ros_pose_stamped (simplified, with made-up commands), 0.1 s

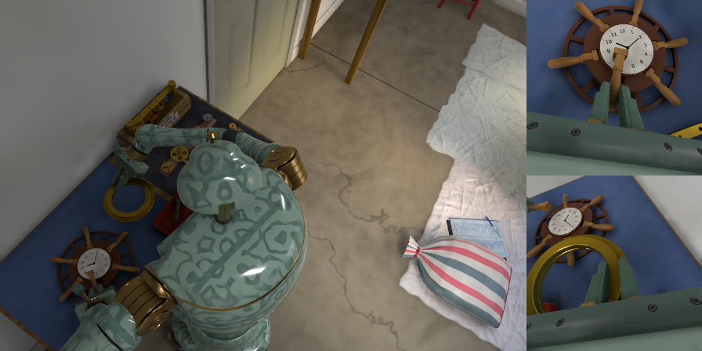R 497 40 115, 0 80 -60, 100 0 0, 15. L 271 306 77, 63 -20 -75, -31 -95 -1, 14. Base. Camera -204 248 1396, 25 -41 -88, -74 -67 10
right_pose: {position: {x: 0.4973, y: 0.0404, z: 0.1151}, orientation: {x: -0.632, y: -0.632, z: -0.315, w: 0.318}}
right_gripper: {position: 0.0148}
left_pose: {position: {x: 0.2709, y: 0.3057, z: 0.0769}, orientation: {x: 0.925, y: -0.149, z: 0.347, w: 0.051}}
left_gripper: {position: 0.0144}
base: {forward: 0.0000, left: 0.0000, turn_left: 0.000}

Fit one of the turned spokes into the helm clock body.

right_pose: {position: {x: 0.4974, y: 0.0403, z: 0.1152}, orientation: {x: -0.633, y: -0.632, z: -0.315, w: 0.318}}
right_gripper: {position: 0.0000}
left_pose: {position: {x: 0.2506, y: 0.3105, z: 0.0648}, orientation: {x: 0.922, y: -0.184, z: 0.334, w: 0.067}}
left_gripper: {position: 0.0004}
base: {forward: 0.0000, left: 0.0001, turn_left: 0.000}
